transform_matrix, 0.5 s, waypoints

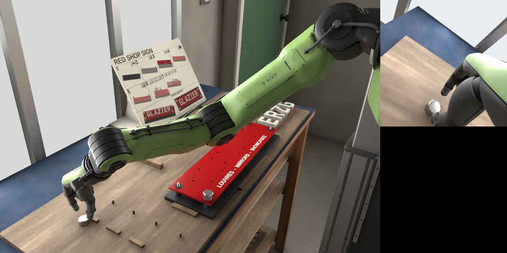R 499 -556 53, -1 0 -100, 4 -100 0, 19, tips 15 23 125, 15 71 125, 6 44 74, -10 40 66. Base. Camera 829 5 579, -71 -54 -45, -61 80 1
matrix: 0.999 0.036 -0.005 0.499 0.036 -0.999 0.000 -0.556 -0.005 -0.001 -1.000 0.053; gripper: 0.019; thumb: 0.015 0.023 0.125; index: 0.015 0.071 0.125; middle: 0.006 0.044 0.074; ring: -0.010 0.040 0.066
base: 0.000 0.000 0.000

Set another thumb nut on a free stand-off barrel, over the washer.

matrix: 0.996 0.089 0.000 0.499 0.089 -0.996 -0.004 -0.555 0.000 0.004 -1.000 0.026; index: 0.015 0.071 0.126
